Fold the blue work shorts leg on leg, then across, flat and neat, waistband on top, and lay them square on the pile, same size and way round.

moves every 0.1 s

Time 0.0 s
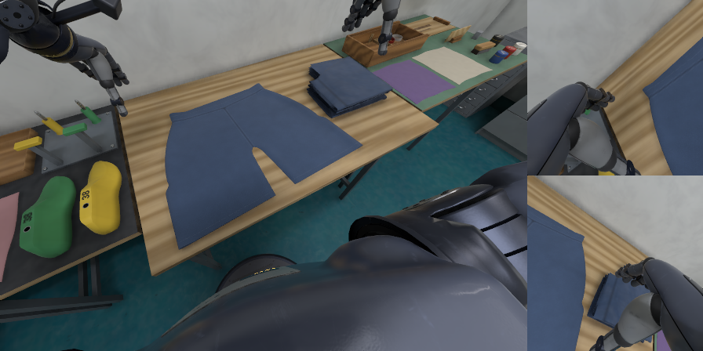C559 R555547369500600500461500592096t515488623i521606624m504606625r487607622l472604602e621515291 L422565344500600500538500408096t515512623i521394624m504394625r487393622l472396602e382550266 E478559

hold
B500500495
B500500482
R501500500 B500500465
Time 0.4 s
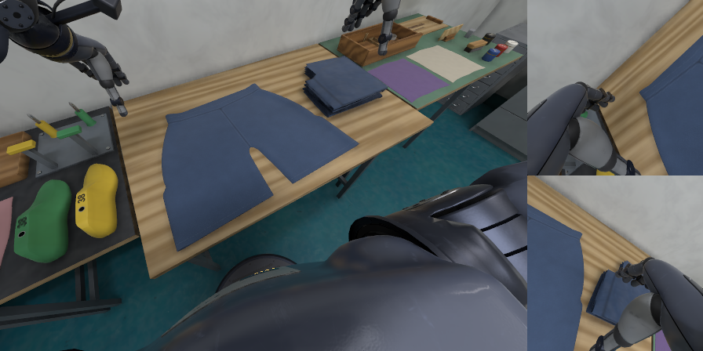C559 R555547369500600500461500592096t515488623i521606624m504606625r487607622l472604602e621514293 L422565344500600500538500408096t515512623i521394624m504394625r487393622l472396602e381550265 E478559

B500500449
R503500499 L503499501 B500500439
B500500435
B500500437
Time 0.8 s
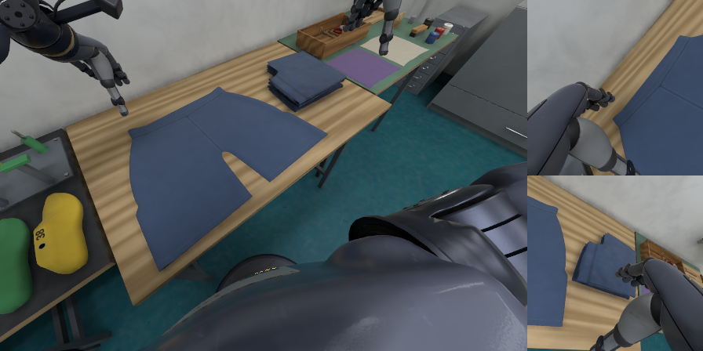C559 R556547369500600500461500592096t515488623i521606624m504606625r487607622l472604602e620515294 L423565344500600500538500408096t515512623i521394624m504394625r487393622l472396602e380550264 E478559

B500500443
B500500453
B500500468
R499500500 L499500499 B500500485
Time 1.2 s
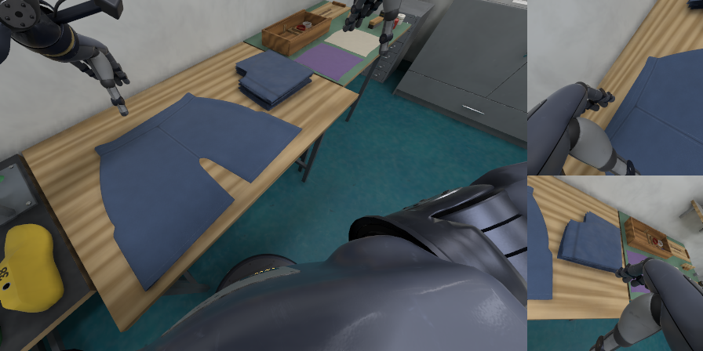C559 R555547369500600500461500592096t515488623i521606624m504606625r487607622l472604602e621515292 L423565344500600500538500408096t515512623i521394624m504394625r487393622l472396602e381550266 E478559

R497500501
L497501499
R499499500
hold
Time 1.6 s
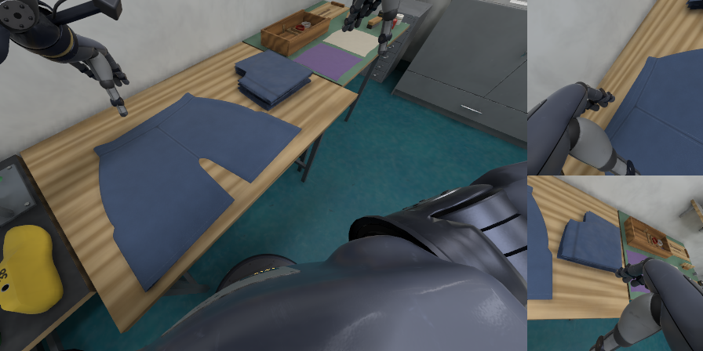C559 R555547369500600500461500592096t515488623i521606624m504606625r487607622l472604602e621514291 L422566344500600500538500408096t515512623i521394624m504394625r487393622l472396602e382550266 E478559

hold
hold
hold
E505500
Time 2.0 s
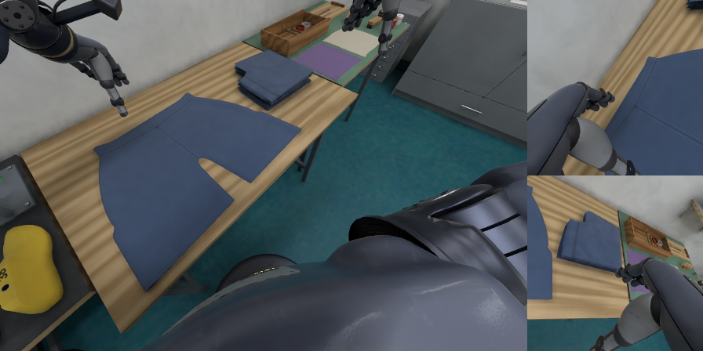C559 R555547369500600500462500592096t515488623i521606624m504606625r487607622l472604602e621515291 L422565344500600500538500408096t515512623i521394624m504394625r487393622l472396602e382550267 E478559

E526498
E557495
E588493
E604492
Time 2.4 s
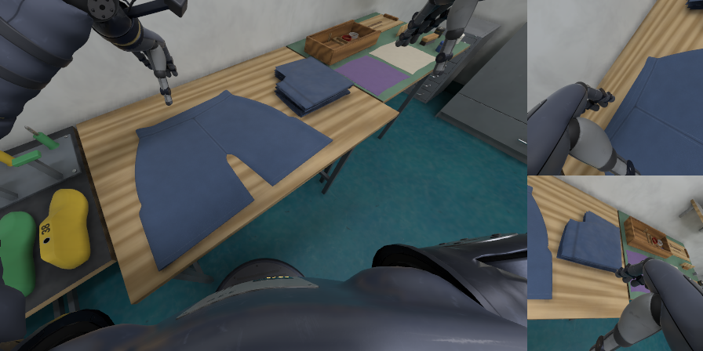C558 R587547351500600500486500599096t515488623i521606624m504606625r487607622l472604602e631515259 L452566360500600500514500401096t515512623i521394624m504394625r487393622l472396602e393550296 E493558

E601492
E579494
hold
hold
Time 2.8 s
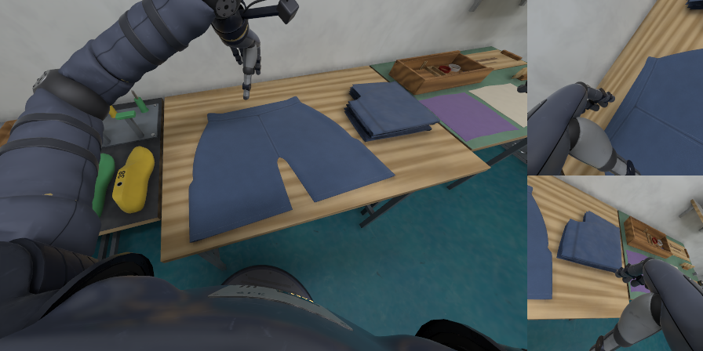C556 R620547318500600500518500598096t515488623i521606624m504606625r487607622l472604602e632515217 L495566370500600500482500402096t515512623i521394624m504394625r487393622l472396602e418551327 E511556

hold
hold
hold
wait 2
L497503503500502500500t500494501i500506501m500507500r500507500l500505503
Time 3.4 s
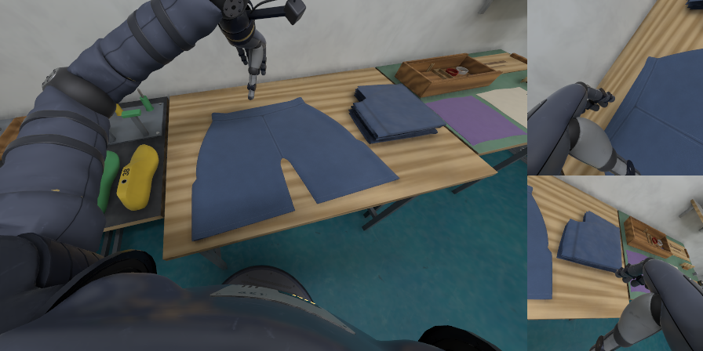C556 R621547316500600500520500598096t515488623i521606624m504606625r487607622l472604602e632515215 L496566370500600500480500402096t515512623i521395624m504394625r487393622l472396602e419551328 E512556

L493506506501505500500t500489501i500512501m500512500r500512500l500509505
L490508508501507501500t500488501i500514501m500512500r500512500l500509504
L489508508501508501500t500488500i500511500m500512500r500512500l501510504
L489510509500508501500t500488500i500511500m500512500r500512500l501508503
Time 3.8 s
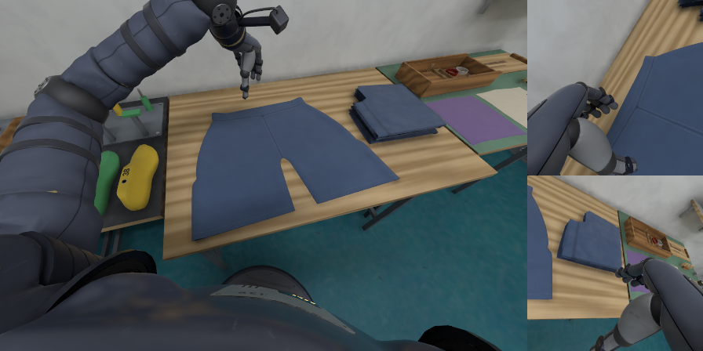C556 R621547316500600500520500598096t515488623i521606624m504606625r487607622l472604602e632515215 L492570373499600501470501405071t515496624i521411626m504410625r488410622l472408608e415553326 E512556

L489511511501509501500t500488500i500511500m500512500r500512500l500514502
L487511512501509501500t500488500i500511500m500512500r500512500l500514501
L486512512501510501500t500489500i500510500m500510500r500510500
L485513513501511500500t500492499i500504499m500502499r500506500
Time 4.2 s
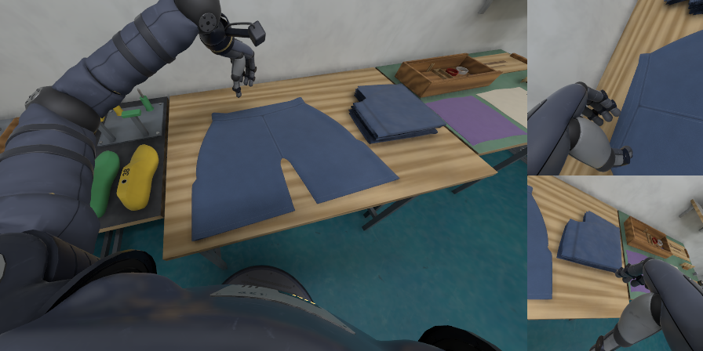C556 R621547316500600500520500598096t515488623i521606624m504606625r487607622l472604602e632515215 L486575379497600503456501410043t515482624i521425626m504424625r488424622l473423610e410556324 E512556

L484514513501511500500t500501500i500503500m500503500
L484514514501512501500t500498500i500503500m500502500r500501500l500501500
L484514514501512501500t501485497i500510498m500506499
L483514514502512501500t500496500i500502500m500501500
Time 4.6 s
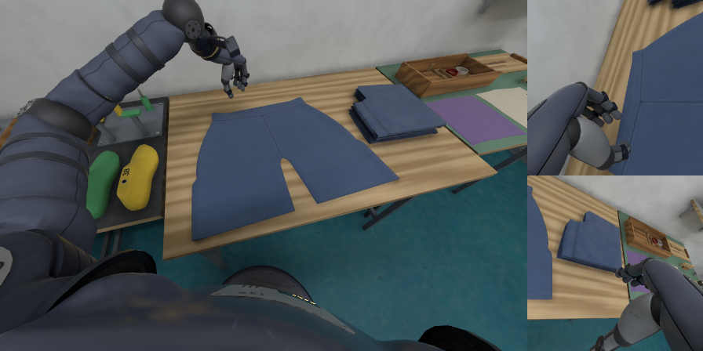C556 R621547316500600500520500598096t515488623i521606624m504606625r487607622l472604602e632515215 L479581385497600505440502420029t516473623i521432624m504428625r488426622l472424610e405560320 E512556

L482515515502512501500t500503501i500497501
L483515515501513501500i500495501
L483515515501513502500
L483515515502512502500
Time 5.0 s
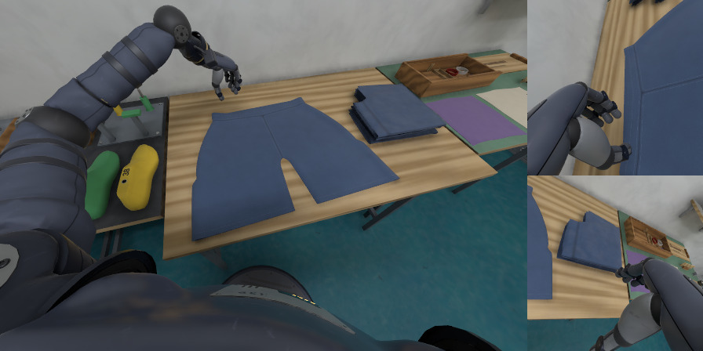C556 R621547316500600500520500598096t515488623i521606624m504606625r487607622l472604602e632515215 L471588391496600507426502433038t515480625i521427625m504427625r488426622l472424610e402563318 E512556

L483515514502512501500
L484514514501512501500
L484514513501512501500
L486513513501511501500
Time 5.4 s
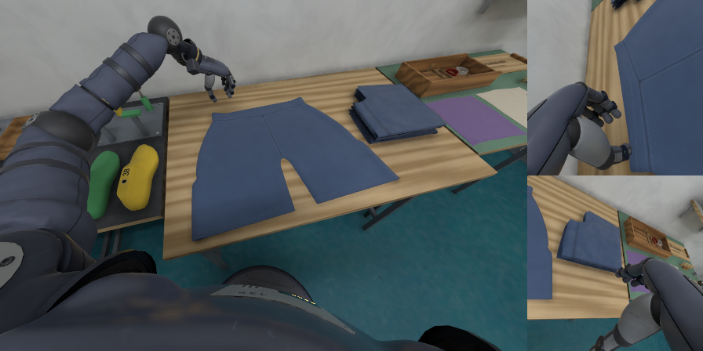C556 R621547316500600500520500598096t515488623i521606624m504606625r487607622l472604602e632515215 L464594397496599510415502447038t515480625i521427625m504427625r488426622l472424610e403565318 E512556

L486512512501510501500
L487511511501510501500
L487511510501510501500
L488510510501509501500
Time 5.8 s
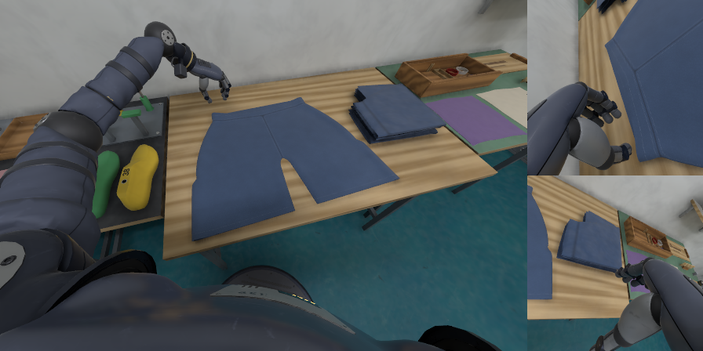C556 R621547316500600500520500598096t515488623i521606624m504606625r487607622l472604602e632515215 L458599402496599511408501461038t515480625i521427625m504427625r488426622l472424610e405567319 E512556

L490509509501507501500
L491508508501506501500
L492507507501506501500
L496503504
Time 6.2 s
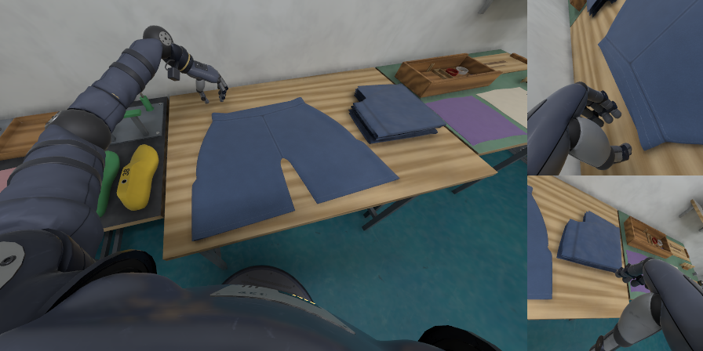C556 R621547316500600500520500598096t515488623i521606624m504606625r487607622l472604602e632515215 L455603406496599513405500470038t515480625i521427625m504427625r488426622l472424610e409567321 E512556

hold
hold
hold
hold
R501502500500500501500
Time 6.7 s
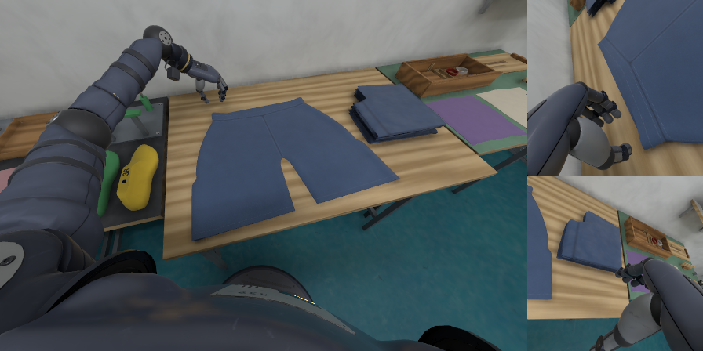C556 R621547316500600500519500598096t515488623i521606624m504606625r487607622l472604602e632515215 L455603406496599513405500470038t515480625i521427625m504427625r488426622l472424610e409567322 E512556

R503504499500500502500
R505507498501500503500
R506510498501500504500
R506513498501500505500
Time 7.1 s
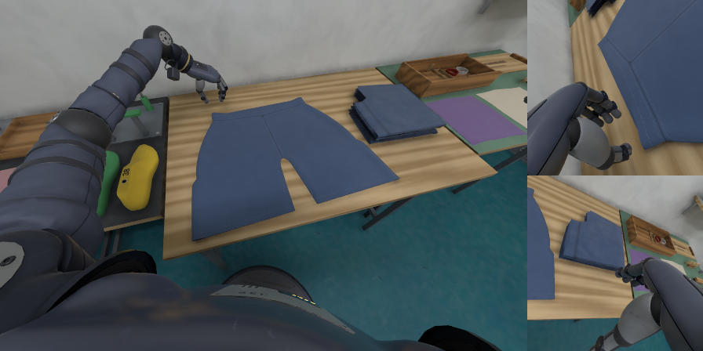C556 R623551316495600501520500598096t515488623i521606624m504606625r487607622l472604602e634520214 L455602406496599513405500470038t515480625i521427625m504427625r488426622l472424610e409567322 E512556

R506516499501499506500e507521497
R505520500501498508500e508525497 Le498497500
R503524502502498509500e508529499
R499527503502497509500e509536503
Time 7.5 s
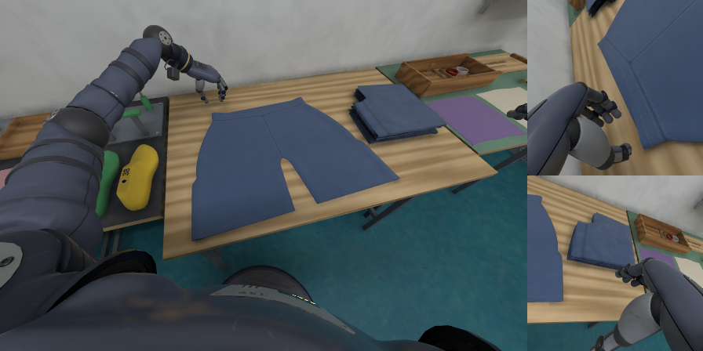C556 R624560316482598503517500599096t515488623i521606624m504606625r487607622l472604602e638531214 L455602406496599513405500470038t515480625i521427625m504427625r488426622l472424610e409566322 E512556

R495529506502496510500e508538504 L500500500
R490532510502494511500e507541509
R483533513502493511500e506545513
R474533516502491511500e504545519
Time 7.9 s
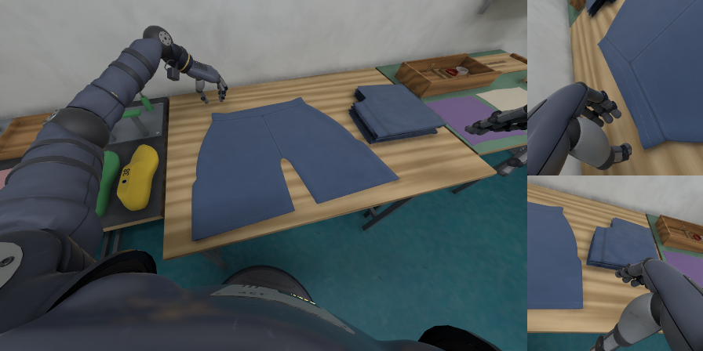C556 R617575321466594503507499600096t515488623i521606624m504606625r487607622l472604602e641550218 L454603406496599513405500470038t515480625i521427625m504427625r488426622l472424610e408566321 E512556

R466532520503489511500e500546526
R457529524504487511500e497545531
R448528525503485510500e493543537
R438522526504483509500e490539542
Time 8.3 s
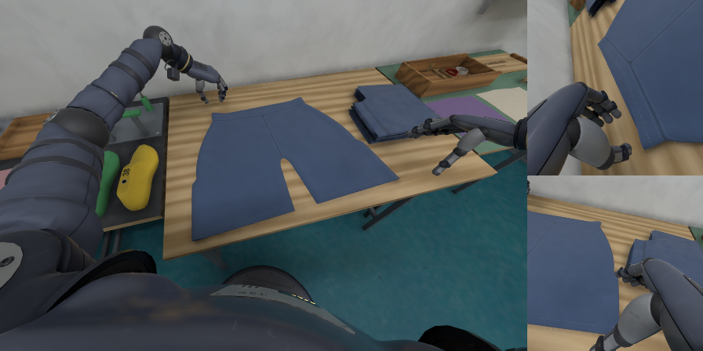C556 R596587331451587498486494599096t515488623i521606624m504606625r487607622l472604602e639570231 L454603406496599513405500470038t515480625i521427625m504427625r488426622l472424610e408566322 E512556

R430516525505481509500e486534546
R423511522506480507500e481530550
R417506519506478505500e477524554
R412501513507477504500e473518556
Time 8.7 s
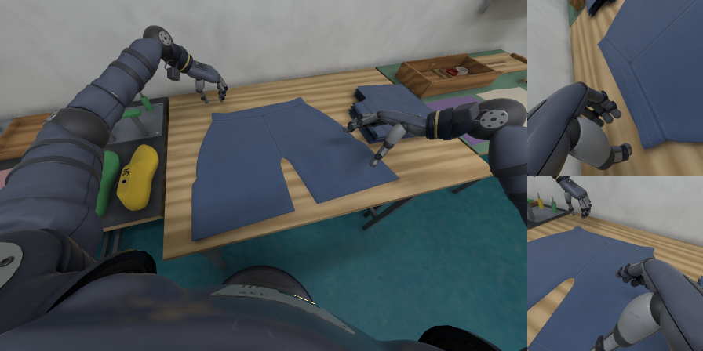C556 R561591339445583488456484588096t515488623i521606624m504606625r487607622l472604602e631583253 L454603406496599513405500470038t515480625i521427625m504427625r488426622l472424610e408566322 E512556

R409496507508476502500e470511555
R409493499508476501500e466505555
R410492492509476499500e463499553
R413492485510475497500e460494551
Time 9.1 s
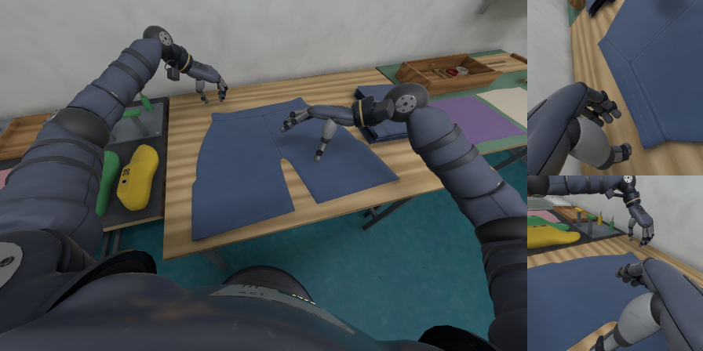C556 R521588337452585478427475563096t515488623i521606624m504606625r487607622l472604602e616586278 L454603406496599513405500470038t515480625i521427625m504427625r488426622l472424610e408566321 E512556

R417492478510475496500e459488547
R423495472510476495500e459484542
R430497468511477494500e458482537
R438500465511478494500e458479532
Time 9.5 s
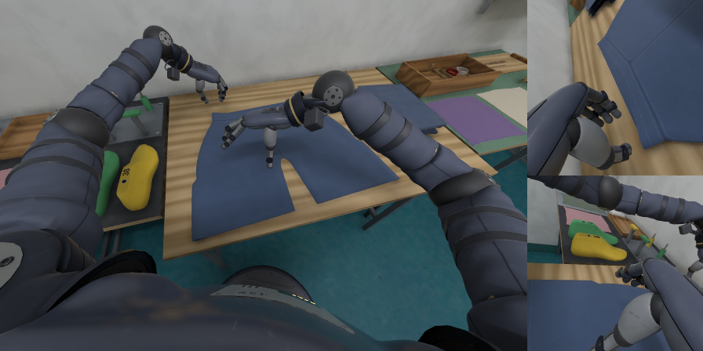C556 R489587324468592478407475527096t515488623i521606624m504606625r487607622l472604602e596579297 L455603406496599513405500470038t515480625i521427625m504427625r488426622l472424610e409566321 E512556

R446503463510480493500e461479526
R454506464510481493500e461478522
R461508465510482493500e462478518
R467510468509484493500e465479514
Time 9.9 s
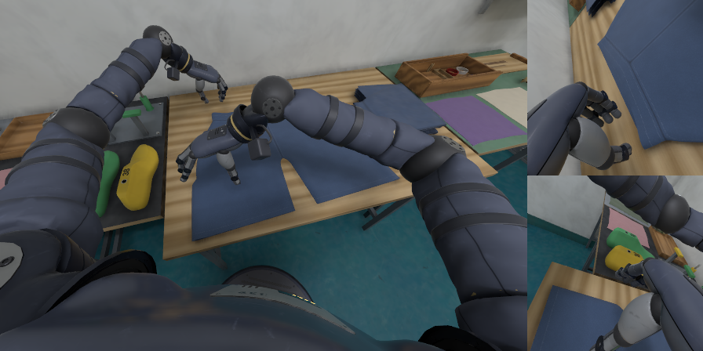C556 R470590308485598485401484496096t515488623i521606624m504606625r487607622l472604602e579568307 L455603406496599513405500470038t515480625i521427625m504427625r488426622l472424610e409566321 E512556

R474511470509486493500e470482510
R480511474508487494500e474485507
R484510477507489495500e476486505
R488510482506491495500e480486504
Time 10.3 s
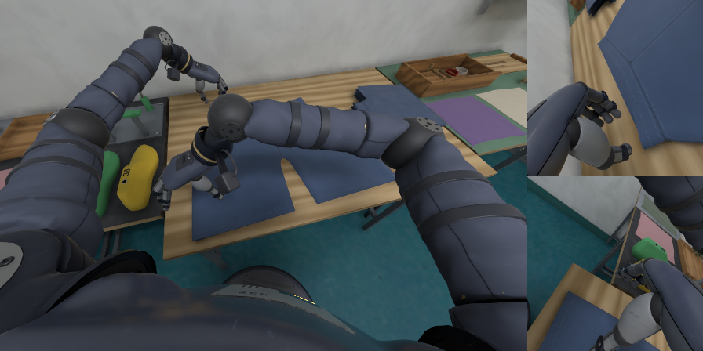C556 R462595298496600496403495477096t515488623i521606624m504606625r487607622l472604602e566561310 L455603406496599513405500470038t515480625i521427625m504427625r488426622l472424610e409566321 E512556

R491508486505493496500e483491502
R494506490503495497500e488495501
R497504494502497498500e494495501
R499502497e499496501
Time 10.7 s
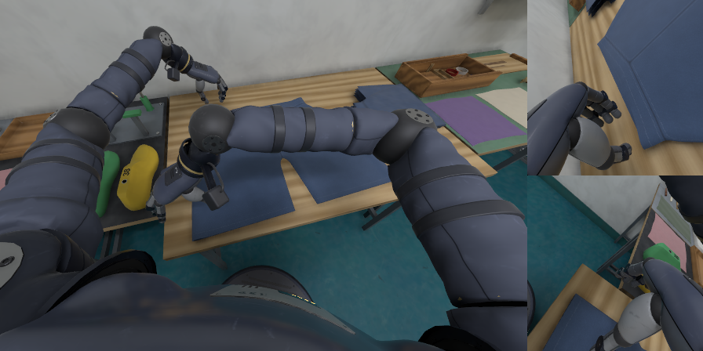C556 R460598294500600500405500470096t515488623i521606624m504606625r487607622l472604602e560557311 L455603406496599513405500470038t515480625i521427625m504427625r488426622l472424610e409566322 E512556

Re499500500
hold
hold
Rt500501500i500499500m500499500r500499500
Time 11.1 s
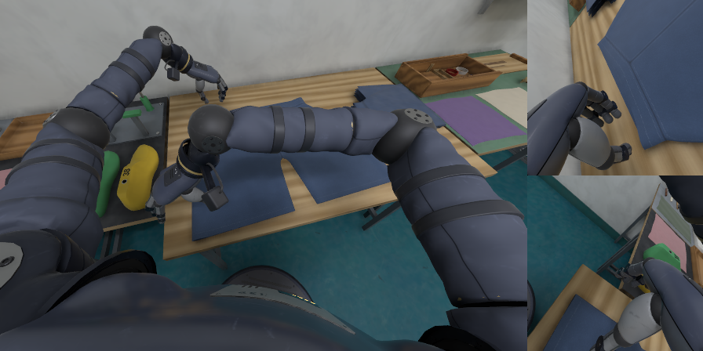C556 R459598294500600500405500470096t515488623i521606624m504606625r487607622l472604602e560558311 L454603406496599513405500470038t515480625i521427625m504427625r488426622l472424610e409566322 E512556

R501502500t500509501i500491501m500491500r500491500l500493504e501497500 L501502500
R501504500t500512501i500487501m500488500r500488500l500491505e502495500 L501503499
R501505500t500515501i500486501m500488500r500488500l501491504e501498500 L501504499
R501506500t500513500i500488500m500488500r500488500l501490504e501502500 L501505499
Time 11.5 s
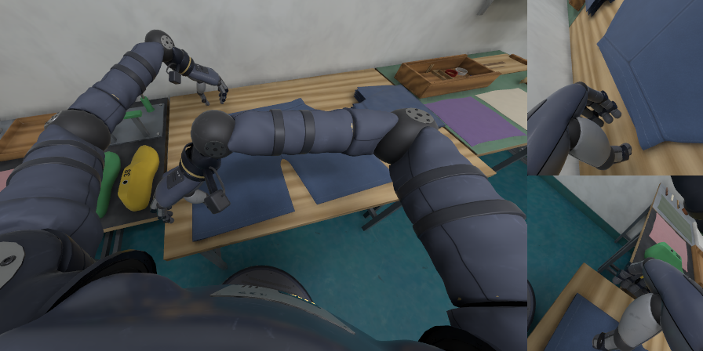C556 R460600294500600500405500470074t515503625i521590626m504593625r488593622l472594607e561557311 L455605406496599513405500470038t515480625i521427625m504427625r488426622l472424610e408567321 E512556

R502507500t500512500i500489500m500488500r500488500l500492502e502503500 L501506499
R502507500t500513500i500489500m500488500r500488500l500487501e503502500 L501505499
R501508499t500512500i500489500m500488500r500488500l500488500 L502506498
R501508499500499500500t500503500i500499500m500499500r500494500l500494500 L502506498
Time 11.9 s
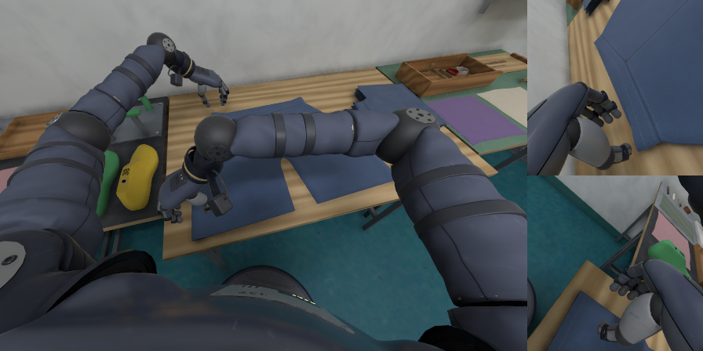C556 R460603294500600500405500469044t515518624i521576626m504578625r488577622l472579609e561558311 L456607405496599513405500470038t515480625i521427625m504427625r488426622l472424610e408568321 E512556

R501509499t501514498i500492499m500496499r500495500l500496500 L501506499
R502510500t500502500i500497500m500496500r500497500l500497500 L502507499
R502510500t500509498i500492499m500495499 L502507499
R502510499500500501500t499496500i500501500m500498500 L502507498
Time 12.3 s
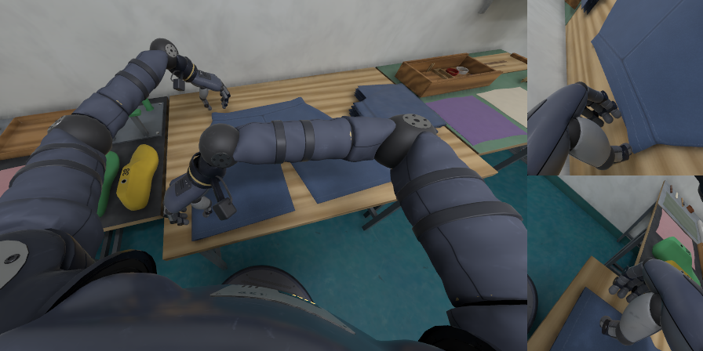C556 R461607294500600500405500469033t515525623i521571625m504574625r488574622l472576609e562560311 L456610405496599513405500470038t515480625i521427625m504427625r488426622l472424610e408569320 E512556

R501510499m500499500 L502507498500499501500
R501510499t500495501 L501507499
R502509500t500498501 L501507499
R502509500 L502507499
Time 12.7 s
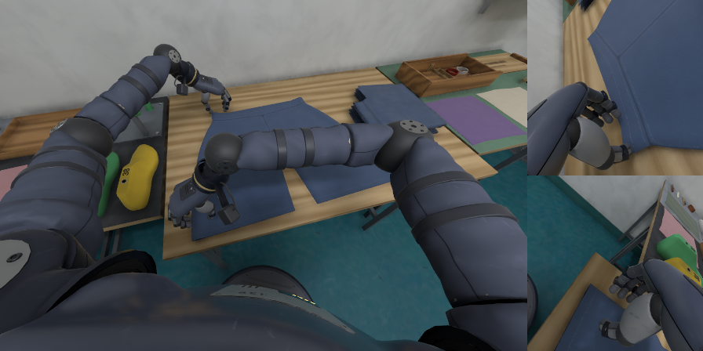C556 R462611294500600500405500469039t515520624i521574625m504574625r488574622l472576609e563563310 L457613404495599513405500469038t515480625i521427625m504427625r488426622l472424610e408571320 E512556

R501508500 L502506499
R501508499 L502506498
R501507499 L501505498
R501506500e501509498 L501504499
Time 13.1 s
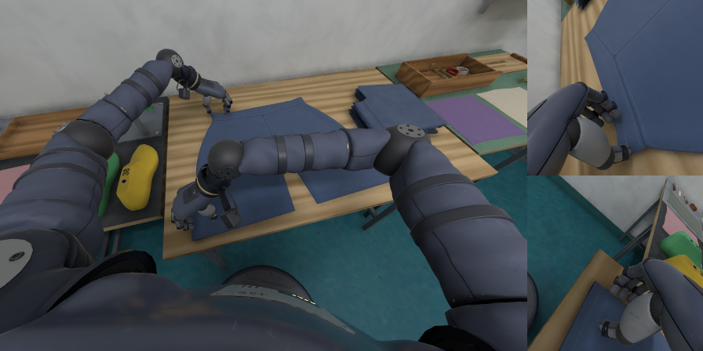C556 R462615293500600500405500469039t515520624i521574625m504574625r488574622l472576609e563565310 L457615404495599513405499469038t515480625i521427625m504427625r488426622l472424610e408572320 E512556

R501505500 L501504500
R501505500 L501504500
R501503500500499500500
hold
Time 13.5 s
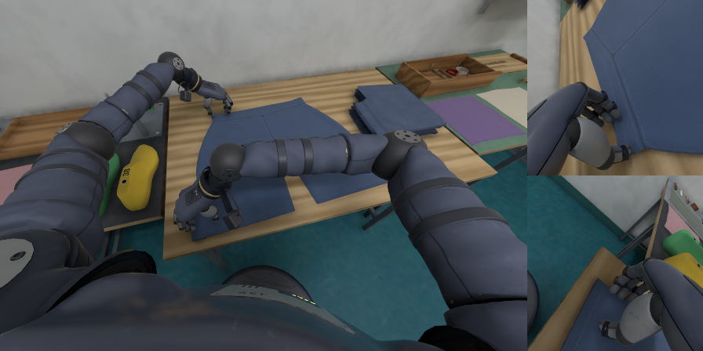C556 R462617293500600500405500468039t515520624i521574625m504574625r488574622l472576609e564568309 L458617404495599513405500469038t515480625i521427625m504427625r488426622l472424610e408573319 E512556

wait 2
R500501499 L500501500
L500503500
R500501500 L500504500
R500502500 L500504500
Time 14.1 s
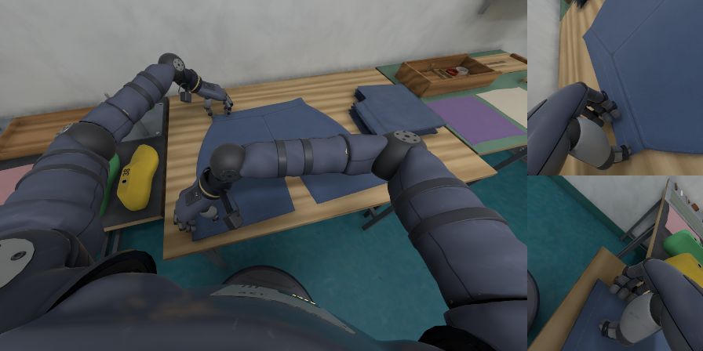C556 R462617293500600500405500468039t515520624i521574625m504574625r488574622l472576609e564568309 L457618404495599513405500469038t515480625i521427625m504427625r488426622l472424610e408573319 E512556

R500503500 L500504500
R500503500 L500504500
R500503500 Li500499500
R500503500
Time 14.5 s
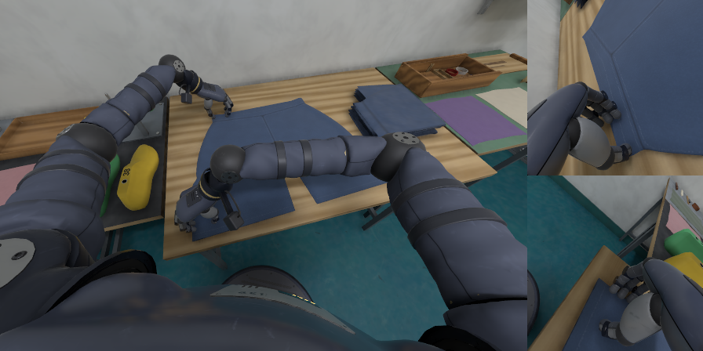C556 R462618293500600500405500468039t515520624i521574625m504574625r488574622l472576609e564569310 L458618404496599513405500469038t515480625i521428625m504427625r488426622l472424610e408574320 E512556

L499504501t500499499
R500502500 Li500498501
R500503501 L499504500
Rt501501500 Lt499500500
hold
Li501497500
hold
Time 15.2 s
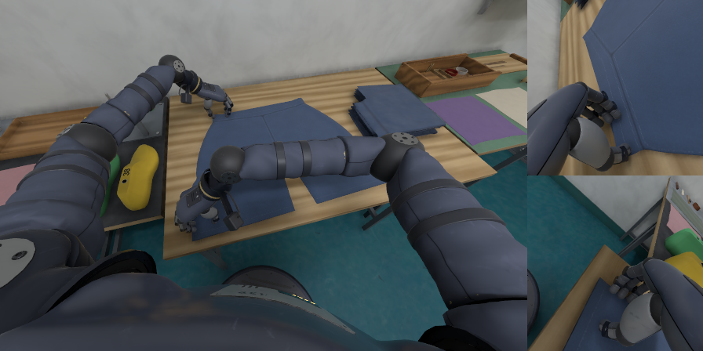C556 R462619294500600500405500468039t515520624i521574625m504574625r488574622l472576609e563569310 L457619404496599514405500469038t515480624i521428625m504427625r488426622l472424610e408574320 E512556

hold
L499505501499500500500i501497501
L499506501497500498500
Rt501502500 L499506501495500497500t501500500
R501503501 L499506501494500497500i500496501
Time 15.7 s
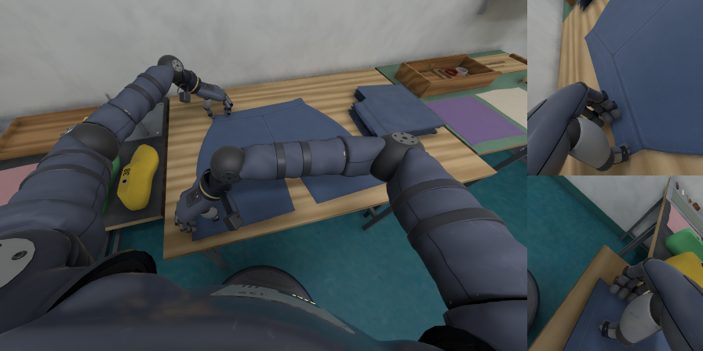C556 R462619294500600500405500468039t515520624i521574625m504574625r488574622l472576609e563569310 L457619404500599510405503468038t515479624i521427625m504426625r488426622l472424610e410574321 E512556

L500505501495500498500
R500504500 Lt501500501
Ri500499500
R500503500
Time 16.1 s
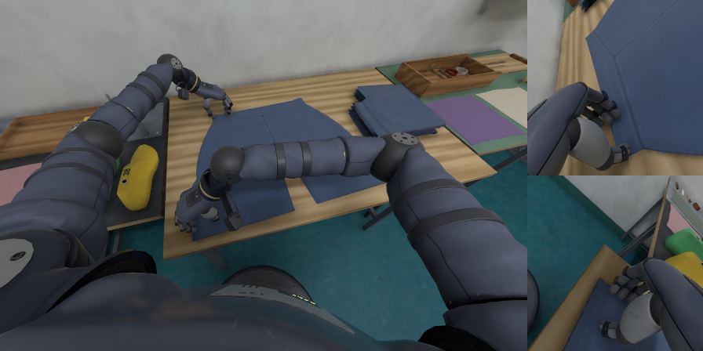C556 R462619294500600500405500468039t515520624i521573625m504574625r488574622l472576609e563569310 L457619404502600506405503468038t514479625i521426626m504426625r488426622l472424610e412574322 E512556

L500506500
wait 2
R501503501t501506500i500495500m500496500r500495500l500495500 L501506500t501494500i500505500m500505500r500505500l500503500
R502503501 L502506500i500506500
R503504502i500495500m500496500r500495500l500495500 L503506501i500506500m500505500r500505500l500504500
R503504502t501506500i500495500m500496500r500495500l500495500 L503506501t501494500i500507500m500505500r500505500l500504500
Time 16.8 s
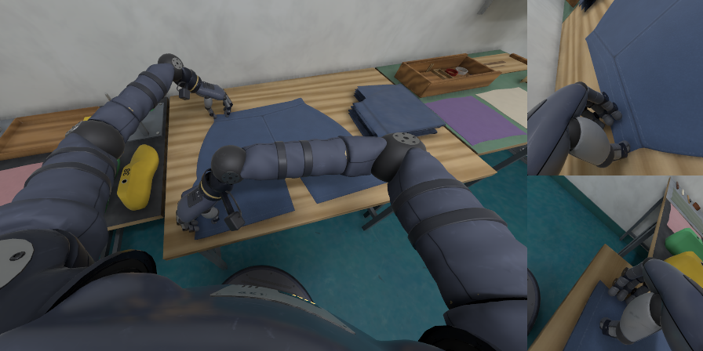C556 R463619294500600500405500468031t515523625i521568625m504570625r488569622l472571609e564569310 L458619405501600506405503468030t515476625i521431626m504431625r488431622l472427610e412574322 E512556

R503503501i500495500m500496500r500495500l500495500 L502506501i500507500m500505500r500505500l500504500
R503504501t500505500i500495500m500496500r500495500l500495500 L502506501t500494499i500507499m500505500r500505500l500505500
R503504502t501506500i500495500m500496500r500495500l500495500 L502506501t500494499i500508499m500505500r500505500l500505500
R503504502i500495500m500496500r500495500l500495500 L502506501t500494500m500505500r500505500l500506500
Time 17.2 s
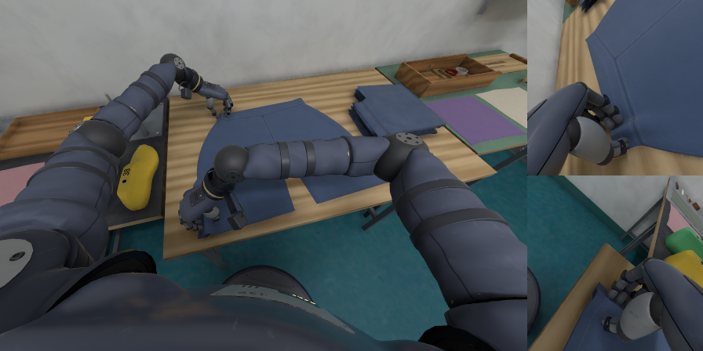C556 R464619294500600500405500468022t514528625i521563626m504565625r488563622l472564609e565569310 L459619405502600506405504468019t515471624i521437626m504437625r488437622l472433610e413574322 E512556

R503504502t501506500i500494500m500495500r500494500l500495500 L502506501i500506500m500505500r500505500l500506500
R503504502t501506499i500494499m500495500r500494500l500495500 L501506501t500495500i500506500m500505500r500505500l500506500
R504504502t500506499i500493499m500495500r500494500l500495500 L502507501t500493500i500506500m500505500r500505500l500506500
R504504502t500502500i500493500m500495500r500494499l501495500 L502507502t500492499i500508499m500506500r500505500l500506500
